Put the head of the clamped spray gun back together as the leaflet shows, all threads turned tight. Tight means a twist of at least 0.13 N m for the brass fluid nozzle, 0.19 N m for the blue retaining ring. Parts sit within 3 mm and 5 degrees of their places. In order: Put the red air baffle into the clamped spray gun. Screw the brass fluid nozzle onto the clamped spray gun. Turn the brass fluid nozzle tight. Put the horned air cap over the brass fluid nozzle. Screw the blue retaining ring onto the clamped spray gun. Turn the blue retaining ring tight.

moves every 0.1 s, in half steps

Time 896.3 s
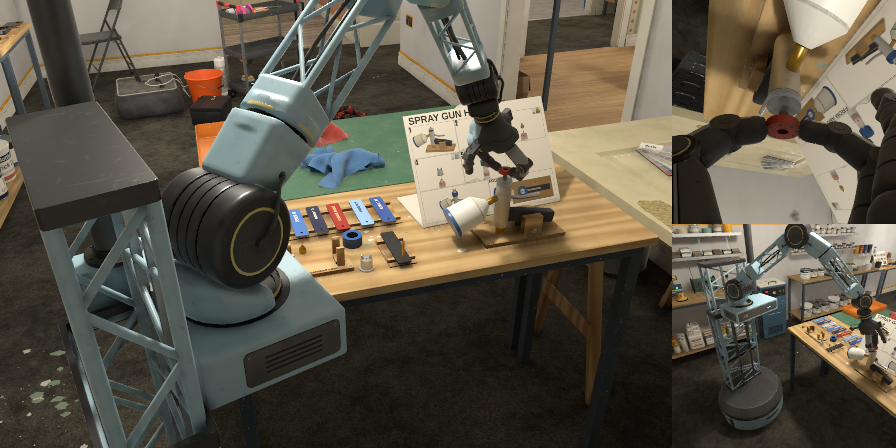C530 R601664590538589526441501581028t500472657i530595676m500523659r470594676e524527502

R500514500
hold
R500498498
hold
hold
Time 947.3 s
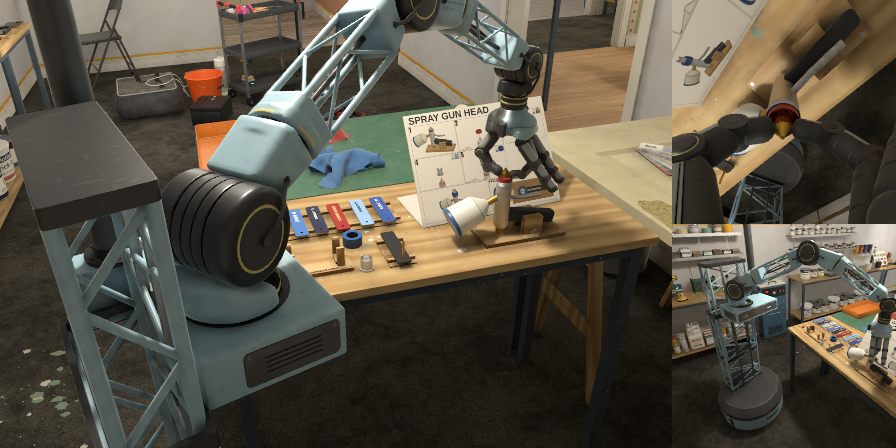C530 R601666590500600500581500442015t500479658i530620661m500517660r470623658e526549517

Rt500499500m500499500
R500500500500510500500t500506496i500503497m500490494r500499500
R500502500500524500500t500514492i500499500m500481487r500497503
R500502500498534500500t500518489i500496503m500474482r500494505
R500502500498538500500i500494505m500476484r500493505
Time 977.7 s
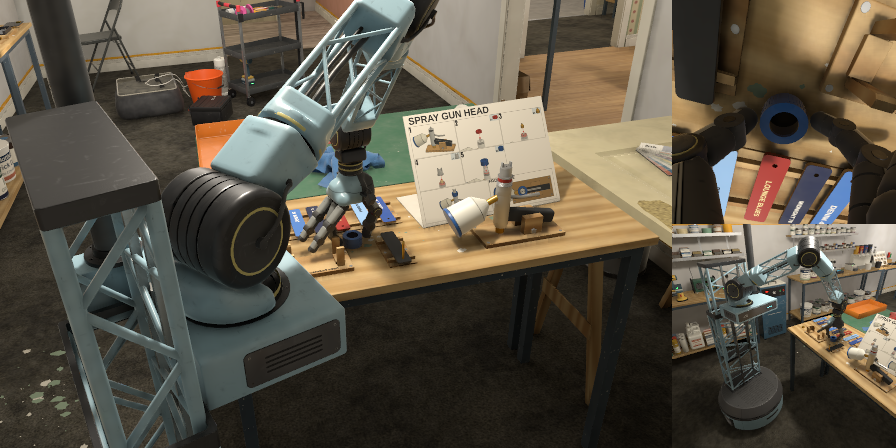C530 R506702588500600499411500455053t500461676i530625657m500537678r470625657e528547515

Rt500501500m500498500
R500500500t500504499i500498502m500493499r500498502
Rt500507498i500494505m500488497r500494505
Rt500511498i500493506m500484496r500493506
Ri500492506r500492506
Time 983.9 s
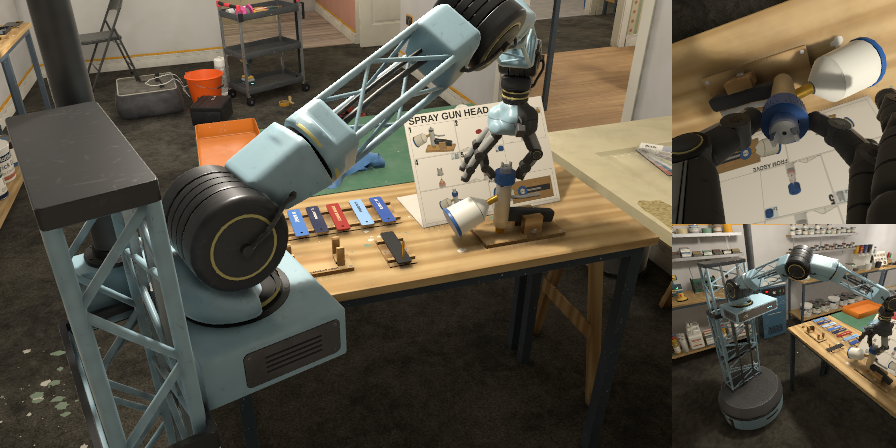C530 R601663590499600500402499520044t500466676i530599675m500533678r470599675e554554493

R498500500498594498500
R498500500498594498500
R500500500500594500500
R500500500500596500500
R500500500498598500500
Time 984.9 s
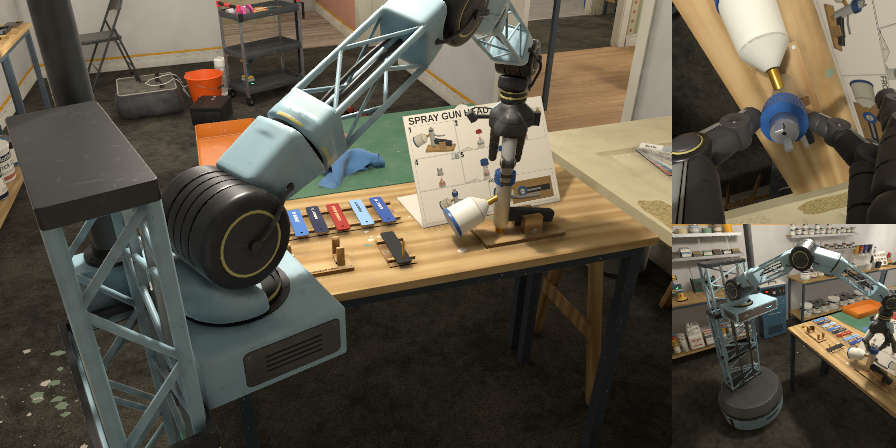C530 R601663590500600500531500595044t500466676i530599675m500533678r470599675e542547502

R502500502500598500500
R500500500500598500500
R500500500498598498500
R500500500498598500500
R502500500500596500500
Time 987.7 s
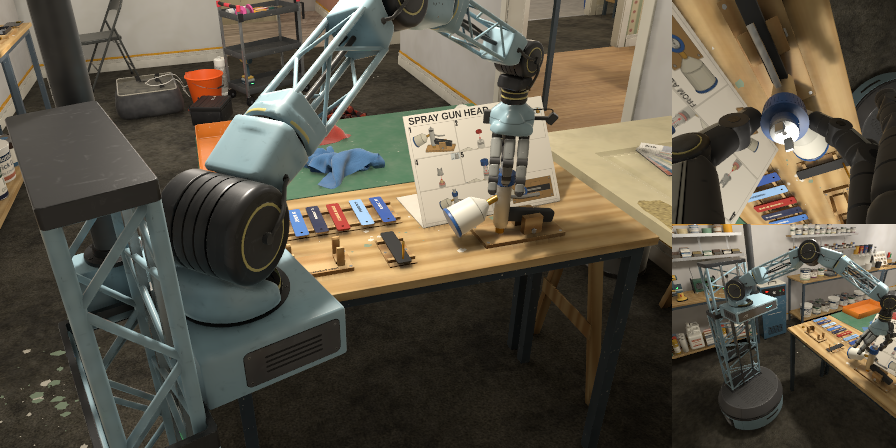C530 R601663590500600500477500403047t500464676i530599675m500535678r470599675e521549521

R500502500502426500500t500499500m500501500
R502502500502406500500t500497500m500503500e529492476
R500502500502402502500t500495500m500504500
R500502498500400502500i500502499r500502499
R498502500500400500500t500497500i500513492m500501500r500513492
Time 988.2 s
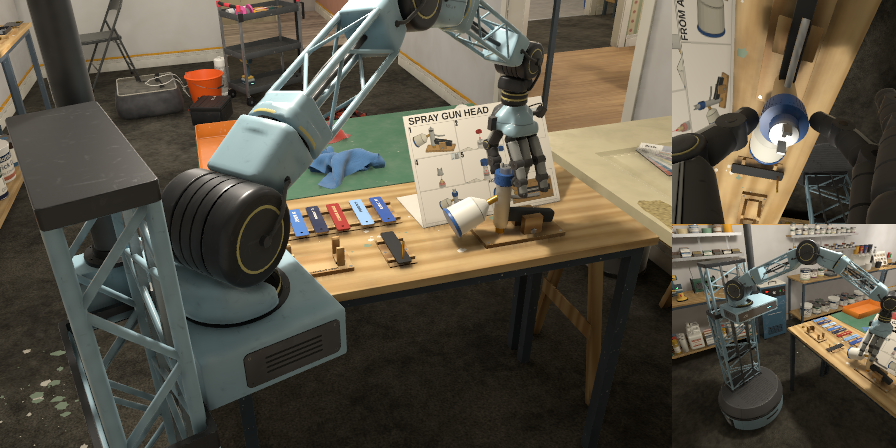C530 R601664590500600500550500413054t500460676i530599675m500538678r470599675e527548516

R498502500502400500500i500519487r500519487
R500500500502400500500i500519487r500519487
R502502498502400502500i500515489r500515489
R500502498500400502500i500509493r500509493
R498502500500400500500i500505496r500505496
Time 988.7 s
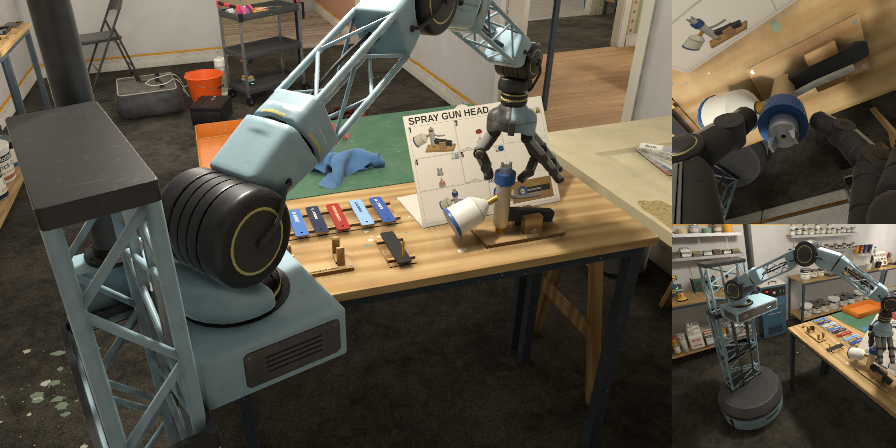C530 R601665590500600500599500483055t500460676i530623659m500538678r470623659e533547511

R500500500502400500500
R500498500502400502500i500502498r500502498
R502498498500400502500
R500500500500400500500
R498500500502400500500i500502498r500502498
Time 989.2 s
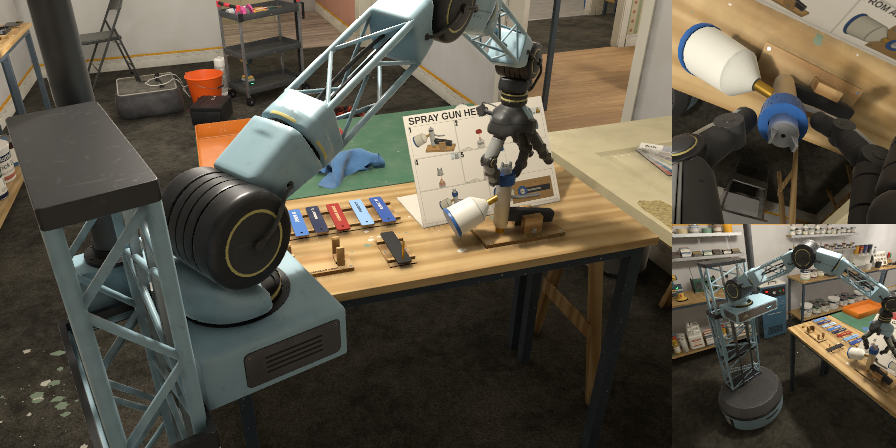C530 R601665590500600500576500565055t500459676i530622659m500538678r470623659e539548506

R500498498502400500500i500503497r500503497
R502498498500402502500
R500500500500404500500
R500500500500404500500
R500500498502404500500e529510476
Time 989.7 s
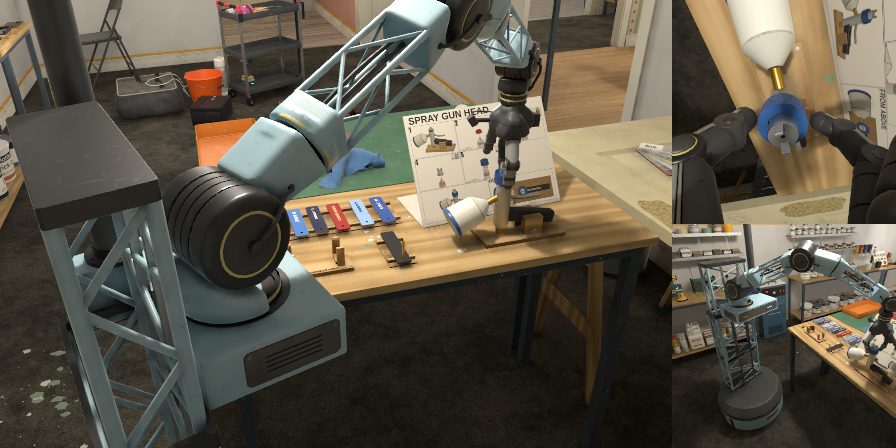C530 R601665590500600500501500600055t500459676i530622659m500538678r470622659e544549501

R500500498500404502500
R500502500500404502500
R500500500500404500500
R500498500502404500500
R500500498502404500500
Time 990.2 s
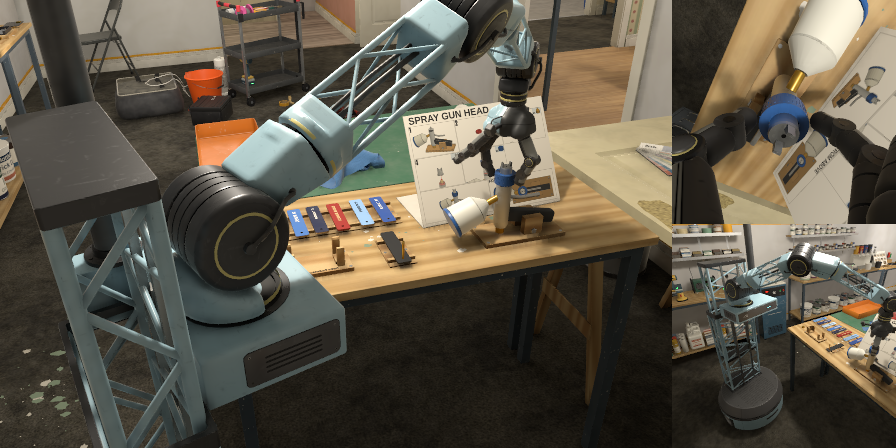C530 R601665590500600500426500567055t500459676i530622659m500538678r470622659e550552496

R500500500502406500500
R500500500500408500500
R500498500500434500500
hold
R500500500500494500500
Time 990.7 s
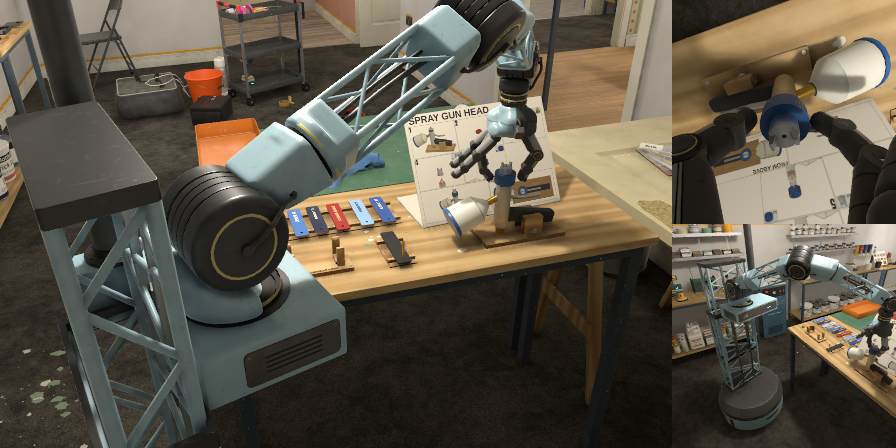C530 R601665590500600500401500511055t500459676i530622659m500538678r470622659e554555493

hold
R500500500
Rt500503500i500503498m500497500r500502498
R498500500500502502500t500506500m500494500
Rm500495500
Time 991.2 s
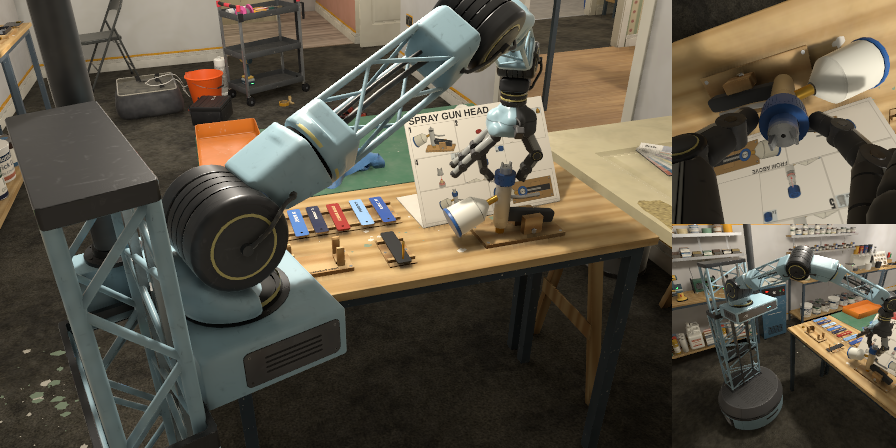C530 R601665590500600500401500512049t500462676i530624658m500535678r470621660e554555493

R500500498500504500500t500505500m500495500r500503497
R500500498500504500500t500501500m500499500
R500500500500504500500t500503499i500499501m500494498r500503498
R500500500t500507498i500493506m500489497r500499501
R500500500500502500500t500510498m500484496r500495504
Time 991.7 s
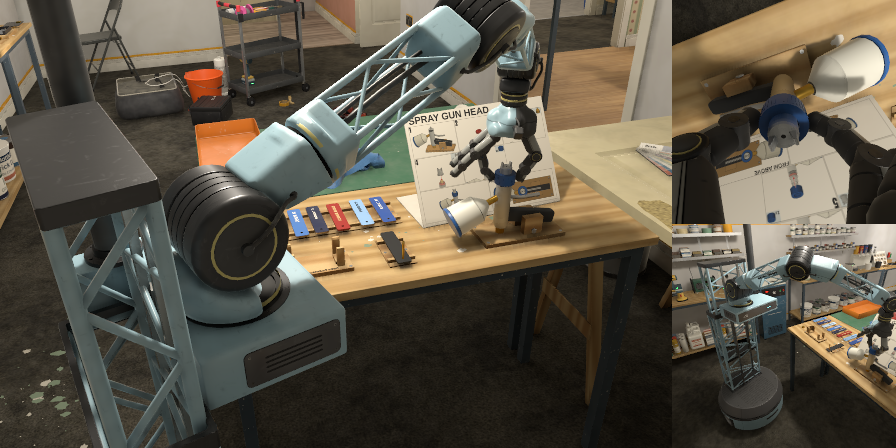C530 R601665590500600500401500514045t500465676i530621660m500533678r470622660e554555493

R500498498500516500500t500509498i500492506r500492506
R500498498500550500500t500510498i500492506r500492506
R500498500500580500500i500492506r500492506
R500498500498596500500i500492505r500492505
R500500500498598500500i500492505r500492505e482490515
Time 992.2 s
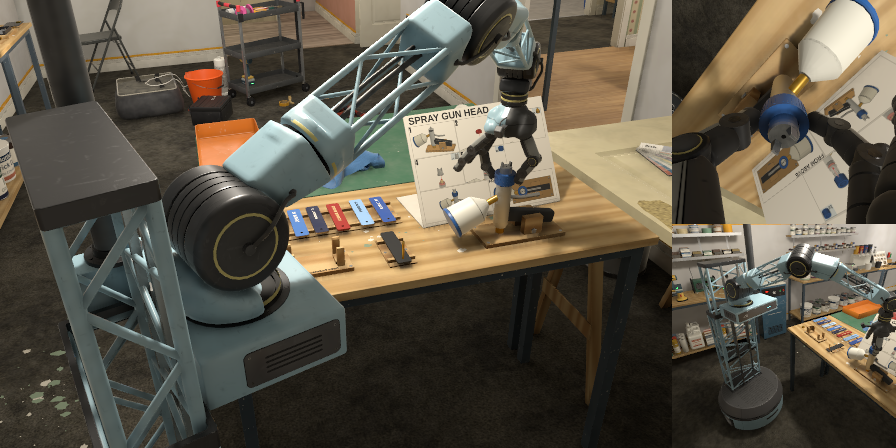C530 R601665590499600500423499564044t500465676i530609668m500532678r470609669e551553495

R500500500498596498500i500492505r500493504
R500500498500596498500i500492505r500492504
R500500498500596500500i500492505r500493504
R500498498498596500500i500493504r500493503
R502500500498596500500r500494503
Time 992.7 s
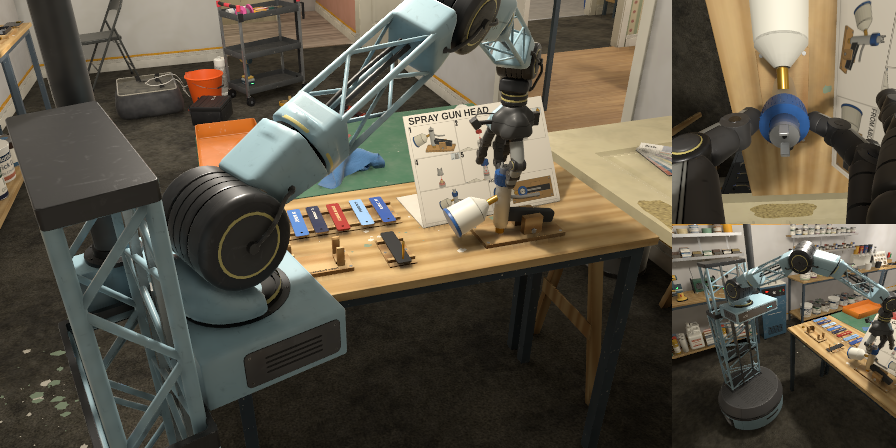C530 R601665590499600500496500600044t500465676i530599675m500533678r470598675e546550500

R500500500498596500500
R500500500500598500500
R500500500498600500500
R500500500498600500500
R500500500498600500500
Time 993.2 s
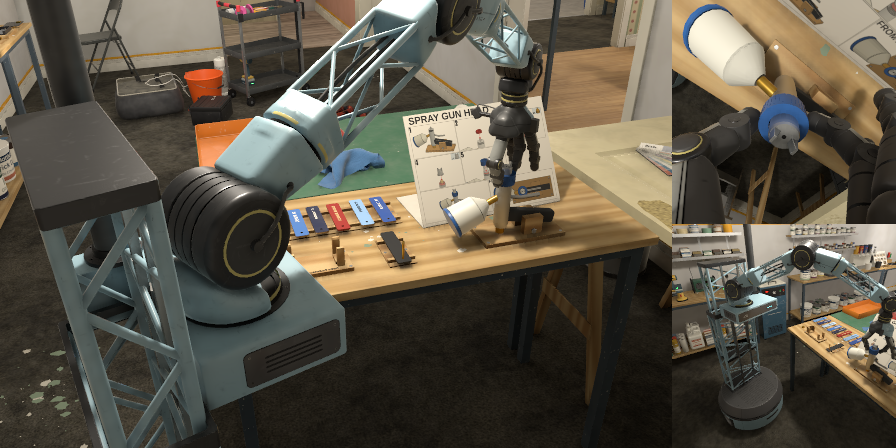C530 R601665590499600500573500568044t500465676i530597676m500532678r470595676e540548505

R500500498498600500500
R500500500498600500500e480498519
R500500500498600498500
R500500500498600500500
R500500500498600500500
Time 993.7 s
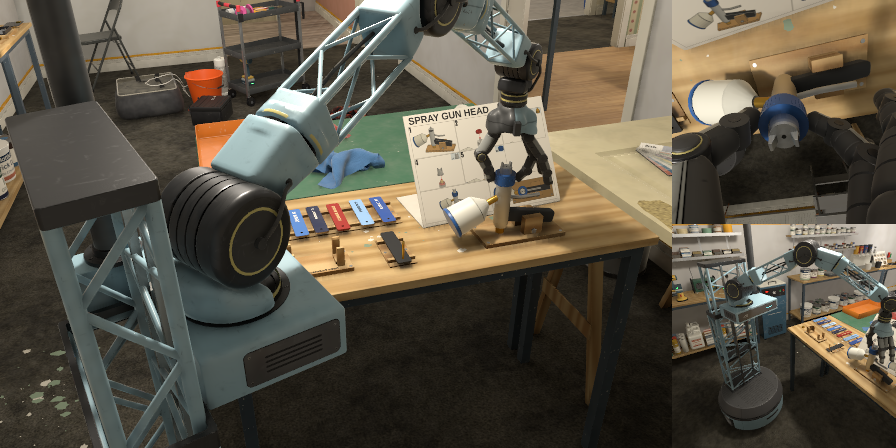C530 R601665590500600500599500488044t500465676i530597676m500532678r470595676e534547510

R500500500498600500500
R500500500498600500500
R500500500498600500500
R500500500500600500500
R500500500500600498500
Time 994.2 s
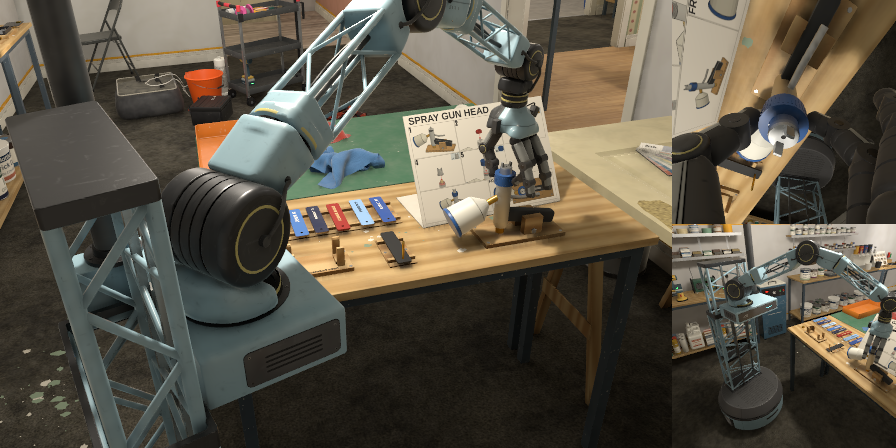C530 R601665590499600500555501416044t500465676i530597676m500532678r470595676e528548515

R500500500498600498500
R500500500498600500500
R500500500500600500500
R500500498500586500500
R500500500498550500500
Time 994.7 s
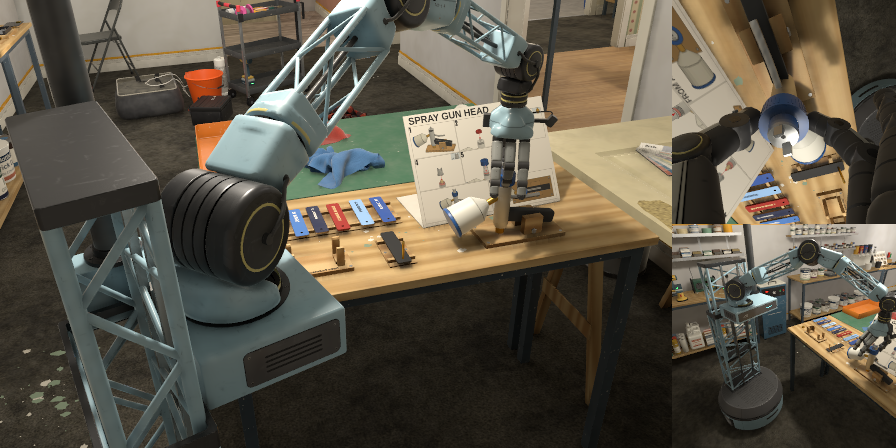C530 R601665590500600500477500403044t500465676i530597676m500532678r470595676e522549520

R502500500498518500500
R502500500500502500500
hold
Rt500508498i500499500m500487497r500499500
Rt500503499m500495499
R500500500500498500500t500499500i500501500m500500501r500501500
R500500500500496500500i500501500m500501500r500501500
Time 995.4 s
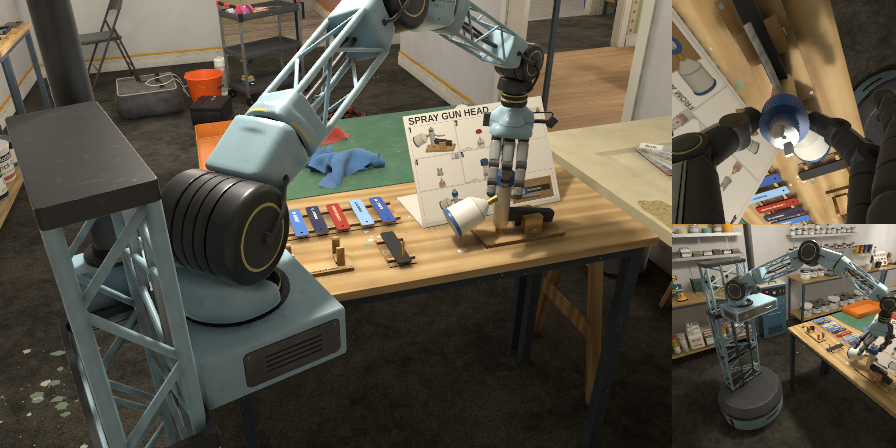C530 R601665590500600500475500403045t500465676i530597676m500533678r470595676e521550521

R500500498500494500500t500499500
R500500498500468500500t500499500m500500499
R500500500502434500500t500497500m500502500
R500500500502408500500t500495500m500505500
R500500500502400500500
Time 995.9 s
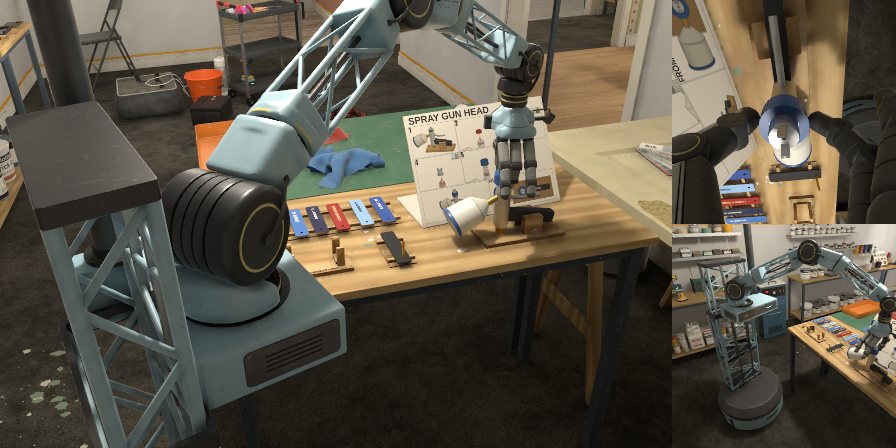C530 R601665590500600500514500401051t500462676i530598676m500536678r470596676e524549519

R500500500500400500500t500497500i500511494m500503500r500512494
R500498500502400502500t500499500i500515491r500517490
R500498500502400502500i500515491r500521487
R500498498502400500500i500512491r500518487
R500500500502400500500i500511492r500513490
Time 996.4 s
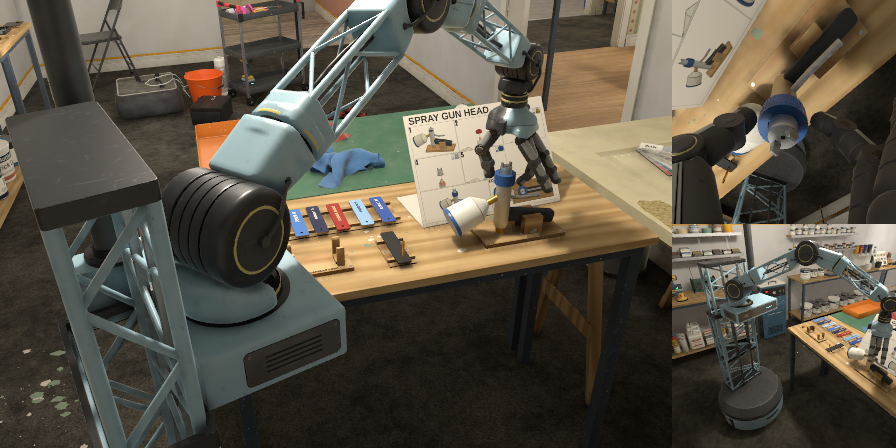C530 R601665590500600500585500447056t500459676i530614666m500539678r470617664e530547513

R498500500500400500500i500509493e531500474
R502500498500400500500i500508493r500504496
R500498498502400502500
R498498500502400502500i500503497
R500500500502400502500i500503497
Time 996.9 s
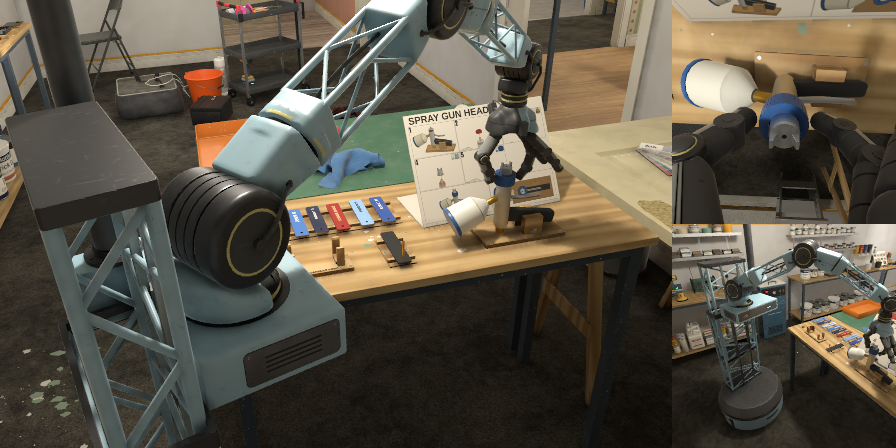C530 R601665590500600500595500531056t500459676i530620661m500539678r470624657e537547507

R500500500500400500500i500503497
R500500500500400500500i500503497
R500498498502400500500i500503497
R500500498502402502500i500503497
R502500498502404500500
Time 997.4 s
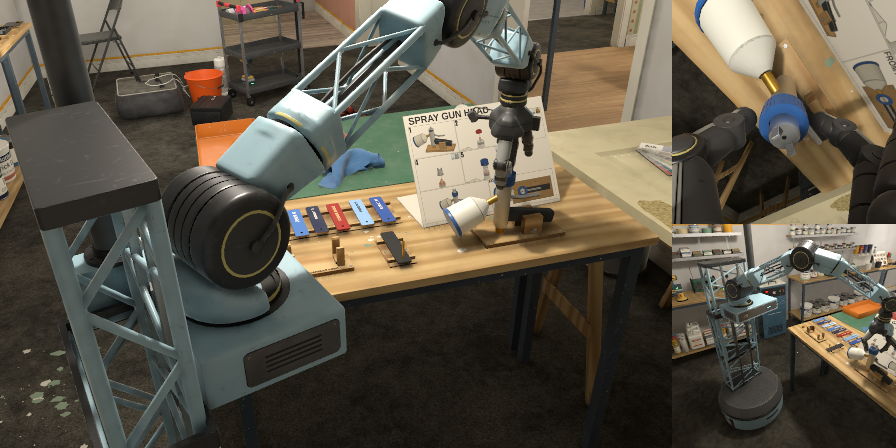C530 R601665590500600500537500593056t500459676i530619662m500539678r470624657e543549502

R500500500500404500500i500503497
R500500500500404500500i500507494
R500500500500404502500
R500500500502404502500
R500498500502404500500
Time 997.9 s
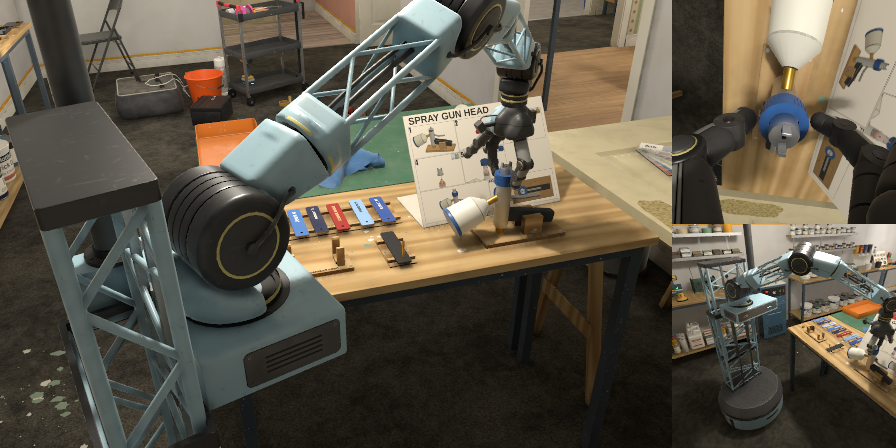C530 R601665590499600500456500590056t500459676i530624658m500539678r470624657e548551498

R500498498502406500500
R498500498500406500500
R500502500500404500500
R500500500502404500500
R500498500502428500500
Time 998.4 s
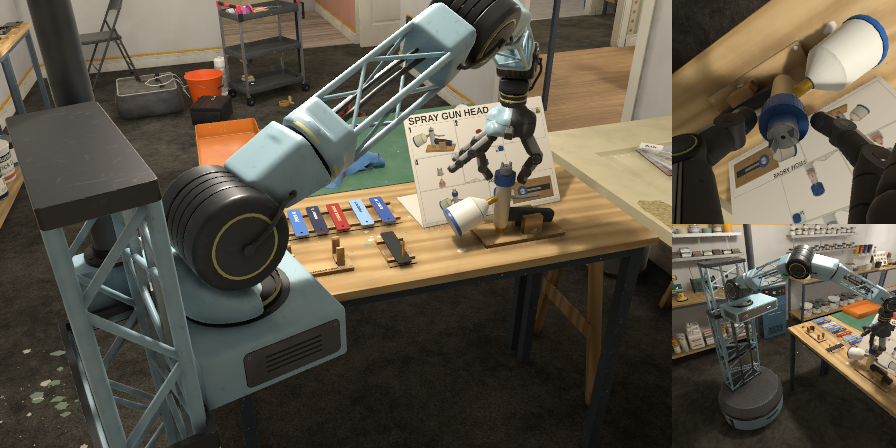C530 R601665590500600500404500527056t500459676i530625657m500539678r470624657e553554494

R502498498500464500500
hold
hold
hold
Rt500502500m500498500
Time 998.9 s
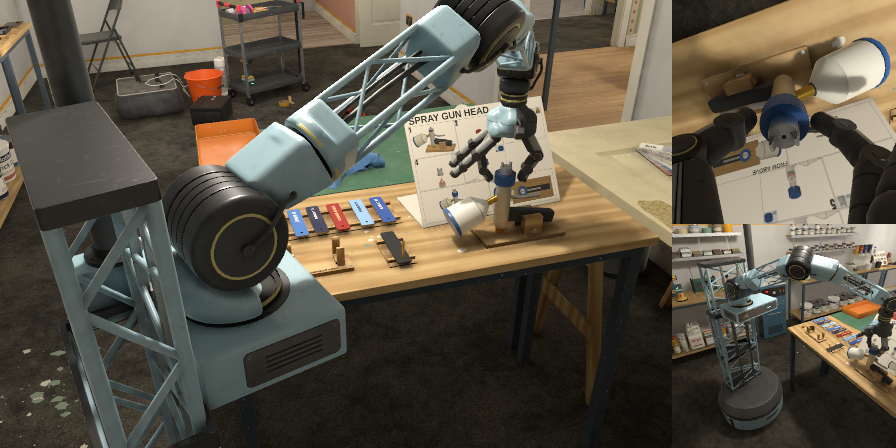C530 R601665590500600500401500511056t500459676i530625657m500539678r470624657e554555493

R498502500500502500500t500506500m500494500
Rt500509500m500491500
R500500498500504500500t500505500m500495500
Rt500501500m500499500
R500500500500504500500t500503499i500499501m500494498r500499502e504504497
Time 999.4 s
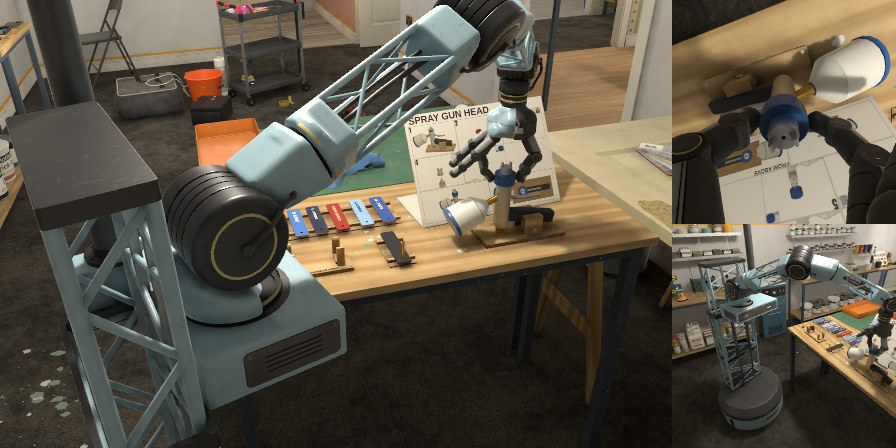C530 R601665590500600500401500514047t500464676i530625657m500534679r470624657e554555493

R500500500t500507498i500495504m500488497r500495505
R500500500500510500500t500510497i500491508m500484495r500493506
R500498500500540500500m500485496r500493506
R500498500500572500500t500510498i500492506m500484496r500492506
R500498500500592500500i500492506r500492506
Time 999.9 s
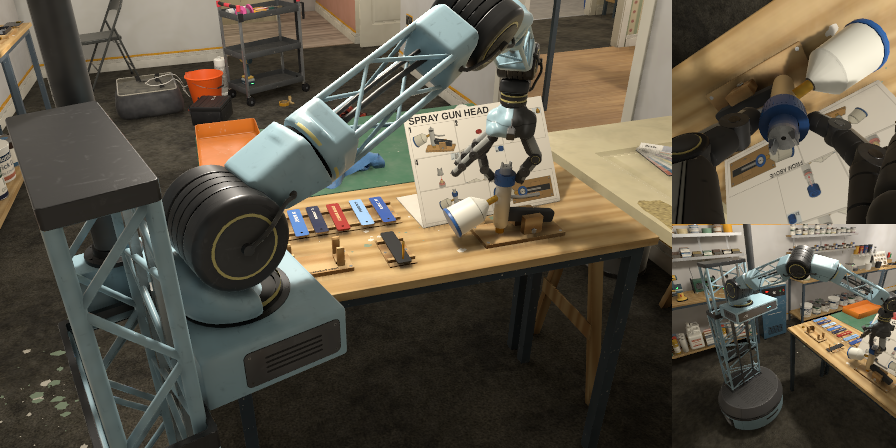C530 R601666590500600500408500538044t500465676i530616664m500533678r470617664e553554494

R500498500500596500500i500492506r500492506
R500498500500596500500i500492505r500492505
R500498500498596500500i500495503r500492505
R502498500498596500500
R502498500498596500500i500496502r500493504
